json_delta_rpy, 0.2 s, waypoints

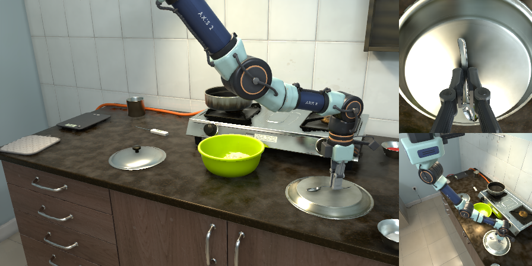R 340 -359 37, 0 0 -100, -88 -48 0, 5. Base. Camera -657 -430 552, 84 43 -35, 44 -90 -4

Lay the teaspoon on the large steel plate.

{"arm": {"position": {"x": 0.0, "y": 0.1, "z": -0.1}, "grip": 0.21}, "base": {"forward": 0.0, "left": 0.1, "turn_left": 0.0}}
